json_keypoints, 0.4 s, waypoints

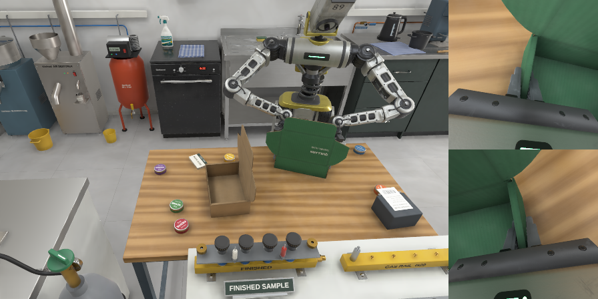R 403 -114 25, 53 -4 -85, -8 -100 0, 13. L 426 118 35, 56 -6 -83, -9 -100 1, 10. Base. Camera 1501 -131 883, -78 -18 -61, -23 97 1
{"right": {"points": [340.2, -109.1, 126.7, 404.6, -97.6, 24.8, 401.9, -130.2, 24.6]}, "left": {"points": [359.2, 125.1, 133.9, 424.8, 103.3, 34.7, 427.6, 133.1, 34.5]}, "base": [0.0, 0.0, 0.000]}

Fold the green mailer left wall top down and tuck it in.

{"right": {"points": [339.1, -109.5, 114.9, 405.6, -99.0, 14.2, 402.8, -131.4, 14.2]}, "left": {"points": [360.0, 123.5, 102.7, 424.1, 103.1, 2.4, 426.7, 130.6, 2.3]}, "base": [0.0, -0.2, -0.001]}
